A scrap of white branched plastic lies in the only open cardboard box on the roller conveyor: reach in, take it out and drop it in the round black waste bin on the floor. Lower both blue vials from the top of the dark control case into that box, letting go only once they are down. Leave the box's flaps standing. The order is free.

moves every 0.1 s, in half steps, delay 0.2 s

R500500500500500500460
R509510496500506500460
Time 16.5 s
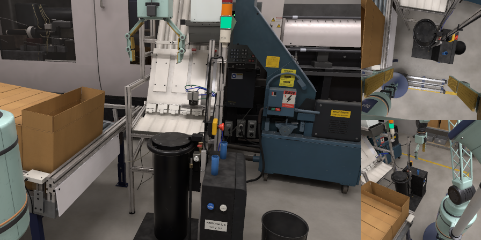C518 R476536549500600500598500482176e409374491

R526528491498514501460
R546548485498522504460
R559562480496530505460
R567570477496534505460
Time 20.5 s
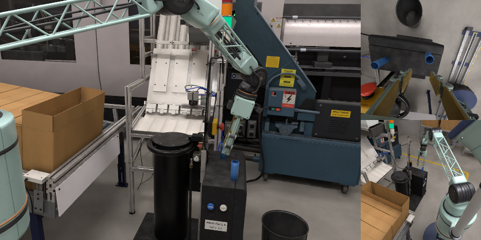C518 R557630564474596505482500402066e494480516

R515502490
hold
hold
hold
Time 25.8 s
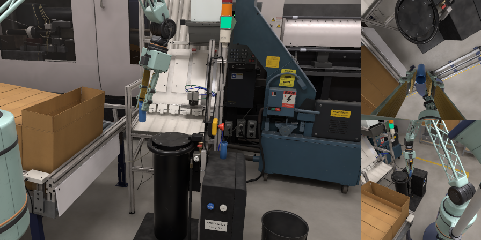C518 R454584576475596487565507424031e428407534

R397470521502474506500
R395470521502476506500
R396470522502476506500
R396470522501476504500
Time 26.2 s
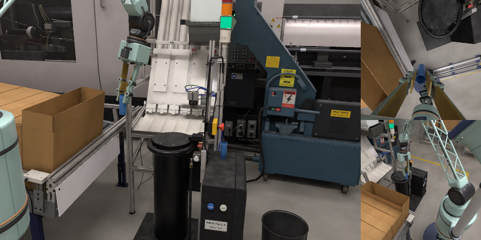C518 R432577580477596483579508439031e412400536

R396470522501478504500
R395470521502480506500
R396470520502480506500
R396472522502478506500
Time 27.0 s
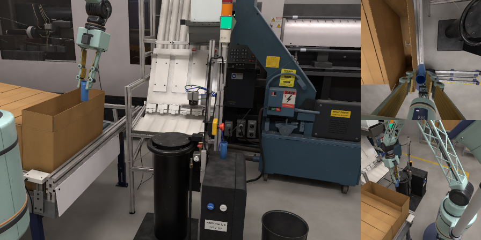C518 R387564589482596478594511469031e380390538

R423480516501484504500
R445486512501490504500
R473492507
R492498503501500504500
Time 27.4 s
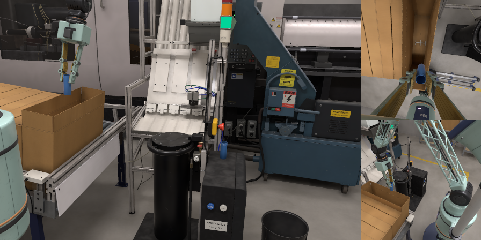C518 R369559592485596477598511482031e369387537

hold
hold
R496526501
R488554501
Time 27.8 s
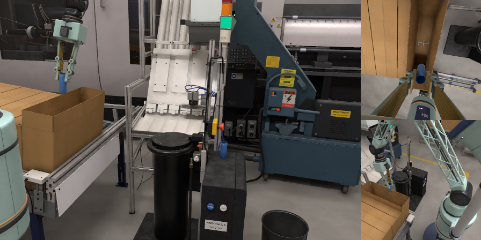C518 R367559593483596477597513482031e369387537

R482582503
R480596502
R481606504
R482608503
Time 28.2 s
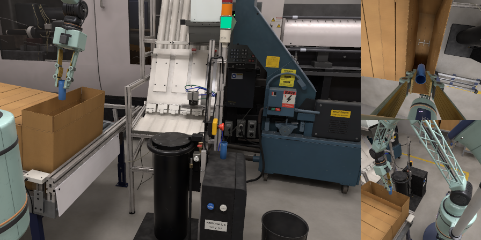C518 R364572593483595476598513482031e369396548

R484608502
R485608503
R485608503
R485608503
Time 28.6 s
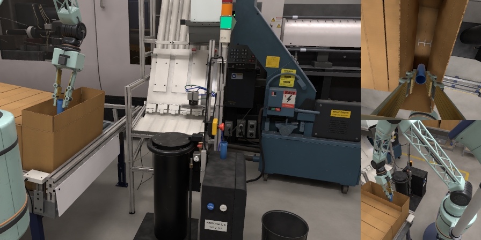C518 R360595594483595475598513482031e368411564

R486610505
R488608504
R488608504
R487608502
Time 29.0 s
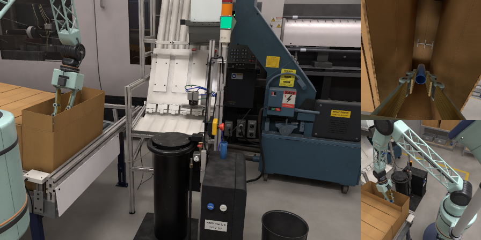C518 R357619594483595475598513482031e368430578

R485610503
R486606505
R488596504
R490582503
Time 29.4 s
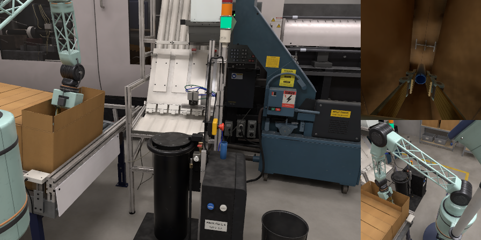C518 R354643595483595475598513482031e366450590

R492558503
R495538503
R497526502
R497522500
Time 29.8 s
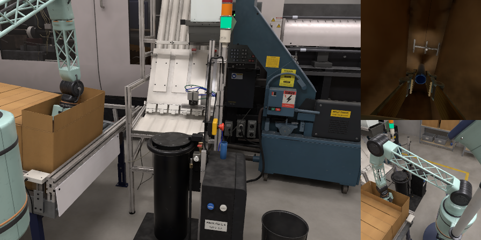C518 R352659595483596476598513482031e365463595

R498512501
hold
hold
hold
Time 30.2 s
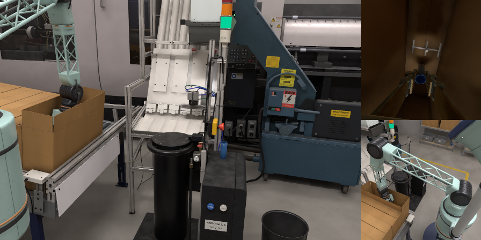C518 R352663595483596477598513482031e365465596

R500502500
R500504500
R500506500
R500500500
hold
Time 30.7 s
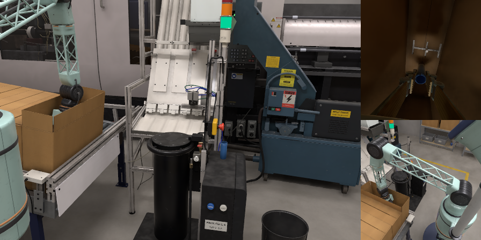C518 R352663596483596477597513482031e365465596

hold
hold
hold
hold
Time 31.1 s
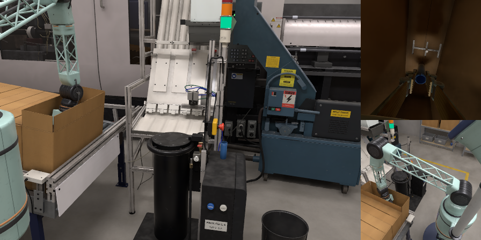C518 R352663596483596477598513482031e365465596

R500500500500500500521
hold
hold
hold
hold
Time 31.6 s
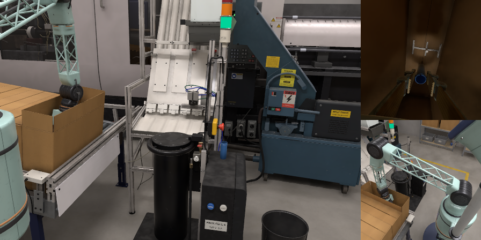C518 R352663596483596477598513482052e365465596

R504498512
R509496533
R511500551
R513508560502502499500
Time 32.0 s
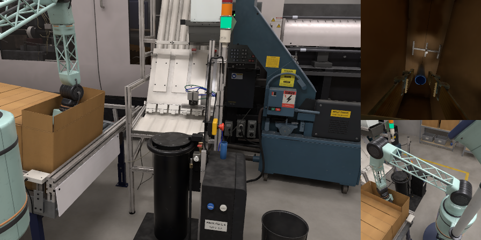C518 R353662599483596477598513482052e365465596

R513524560505502497500
R510536552511502495500
R506542540514502495500
R504538529512502496500
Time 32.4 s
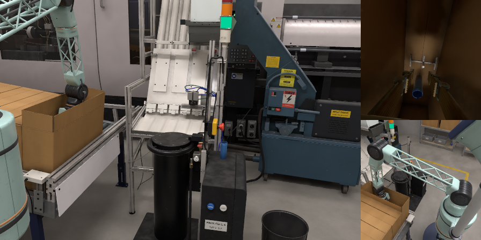C518 R355667611484597479598512481052e366471598

R503528518508500497500
R500512507506500498500
hold
hold
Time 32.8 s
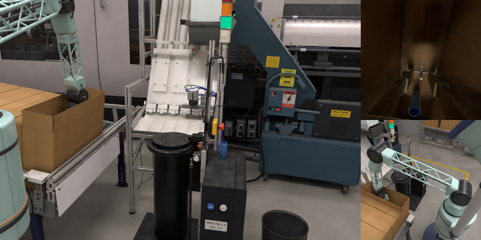C518 R356672615486598484598511482052e365476599

R500500500502500499460
R500498500500500500460
R500500500500500500460
hold
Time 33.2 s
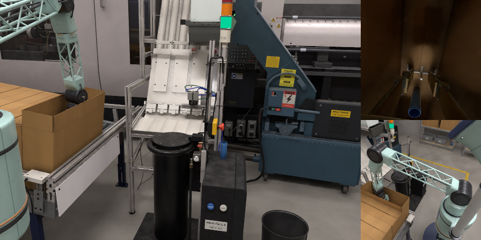C518 R356672615486598485598511482052e365475599

R500500500500500500460
R500500500500500500473
hold
R500500500
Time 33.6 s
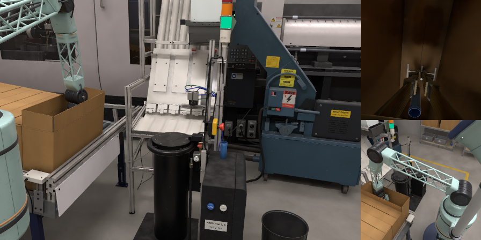C518 R356672616486598485598511482007e365475599

hold
R502484499
R502460499
R503432498
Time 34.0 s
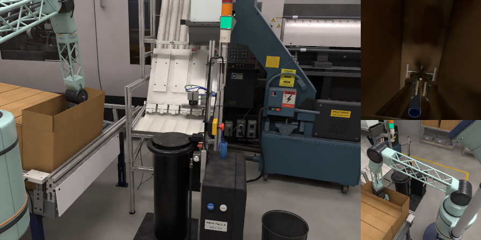C518 R356671615486598485598511482007e365474599

R505412494500500503500
R507400490
R507396490
R505396487498500501500
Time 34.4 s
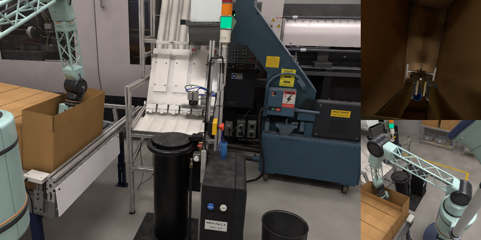C518 R357653614485598488598512482007e366457592

R506396481503500500500
R508396477504500499500
R508398477504500499500
R508398477502502499500
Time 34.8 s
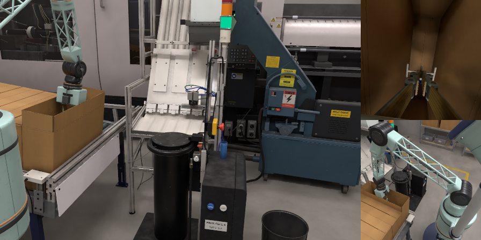C518 R359631611486599492597513482007e367435581

R508398477502502499500
R508396477502500499500
R508398477503500500500
R508398477503500500500
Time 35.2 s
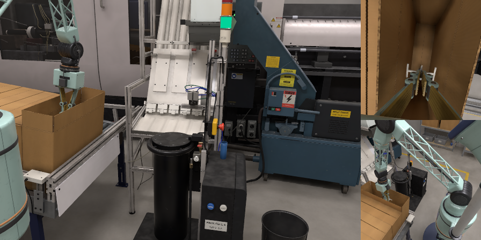C518 R361608606487599497597513481007e367414567

R508398477502500499500
R508398477502500499500
R508402480502500499500
R507416483503500500500
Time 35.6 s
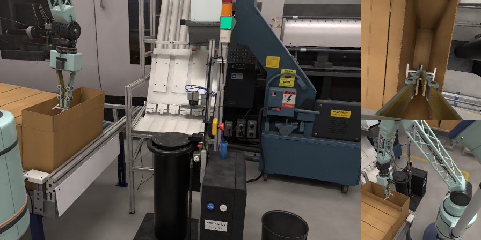C518 R363586600487599501597513481007e367396548

R505436487
R504462492500500500500
R502486499
hold
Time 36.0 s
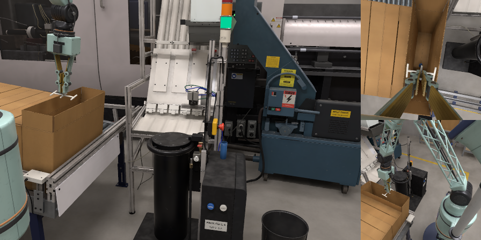C518 R364572597487599504597513482007e366386535

hold
hold
B500498500
B500493500
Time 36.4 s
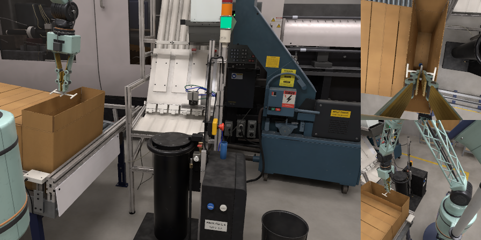C518 R364572597487599503597513482007e366386536

B500486500
B500478500
B500471500
B500464501
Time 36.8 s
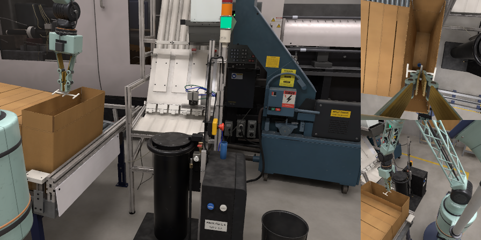C518 R369572596488599503597512482007e371386535

B500458501
B500453501
B499448500
B499444500
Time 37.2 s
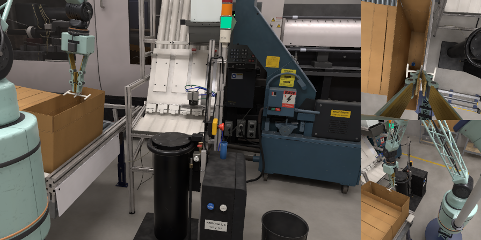C518 R386572593488599503598513482007e389386532

B500440501
B500436501
B499434501
B499432500
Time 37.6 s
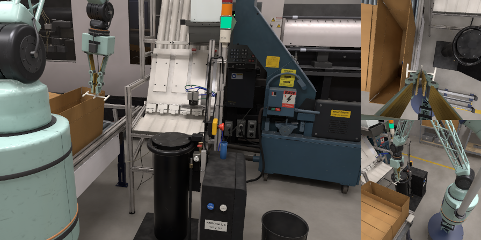C518 R411572589488599503598513482007e414386527

B500431500
B500432501
B499433501
B499434501
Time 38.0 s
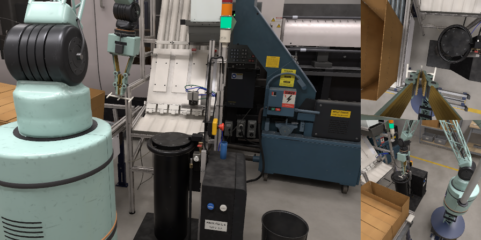C518 R440572583487599503598513482007e443386522

B500435501
B499438501
B499443500
B500448500
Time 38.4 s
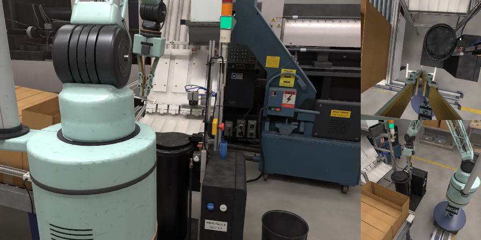C518 R467572578487599503598513482007e470386516

R498502501499500498500 B499453501
B499457501
B500463500
B500470500
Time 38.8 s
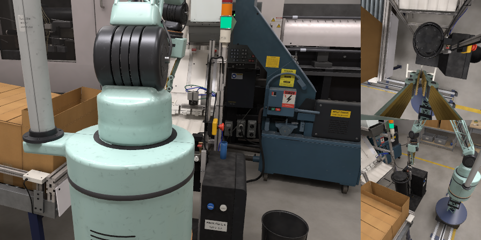C518 R487572574487599503598513482007e490386513

B499477500
B499484500
R500500500 B500491500
hold
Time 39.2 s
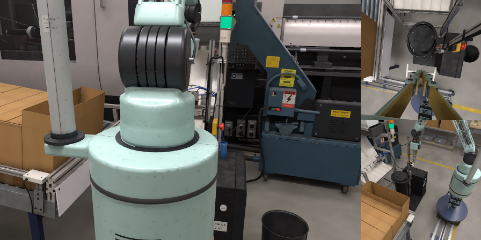C518 R498572572487599503598513482007e501386511

hold
hold
hold
hold
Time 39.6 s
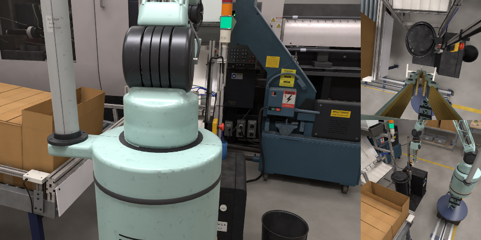C518 R498572572488599503598512482007e501386511

R522512497
R547528494499500498500
R572542491
R585548490499500498500
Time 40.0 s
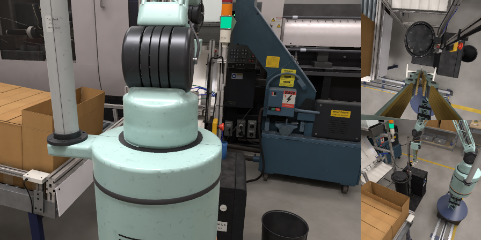C518 R503575572488599502598512483007e504388513

R592552489499500496500
R594556491
R592556489498500494500
R594556491498500494500
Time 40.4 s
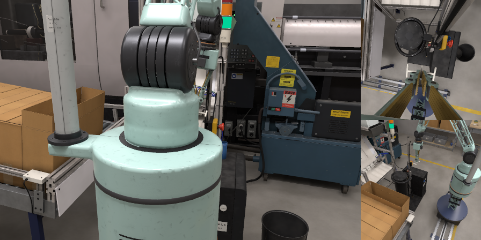C518 R522586570487599501598513483007e519396519

R591558495498500494500
R591560498498502494500
R590562501500500493500
R590564503500500493500
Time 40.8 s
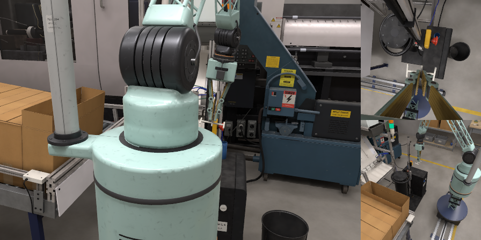C518 R542598568488599499598511482007e534406526

R587564506
R586566508500500493500
R586566511
R585568514
